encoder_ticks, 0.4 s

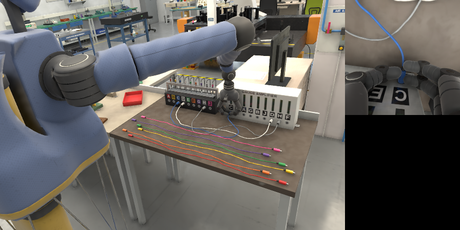R joints 98 35 -126 78 -57 10 39, 911 -345 36, 7 1 -100, -11 99 0, 3, tips 0 -14 158, 15 10 159, -15 13 160. Torso joints 790. Base. Camera -346 -898 779, 70 55 -47, 57 -81 -10
3166,2445,613,2934,1399,2163,2490,3,0,-14,158,15,10,159,-15,13,160,790,0,0,2048

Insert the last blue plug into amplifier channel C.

3168,2447,614,2939,1397,2163,2492,12,0,-19,159,15,18,160,-15,18,159,790,0,0,2048
